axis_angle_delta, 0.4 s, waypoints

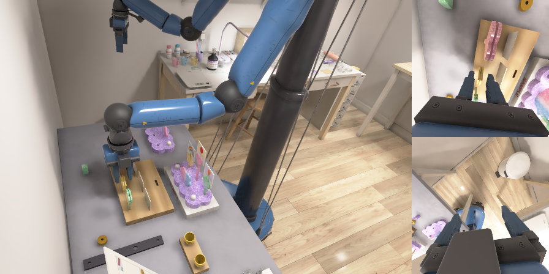R 540 -374 248, 0 0 -100, -14 -99 0, 94. L 514 289 88, -1 0 -100, -97 -26 1, 28. Base. Camera 464 910 742, -23 -76 -61, -97 18 14

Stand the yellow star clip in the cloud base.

right position: 0.0 0.0 0.0
left position: 0.0 0.0 -1.2; rotation: 0.27 -0.96 0.00 0.7
base: 0.0 0.0 0.0
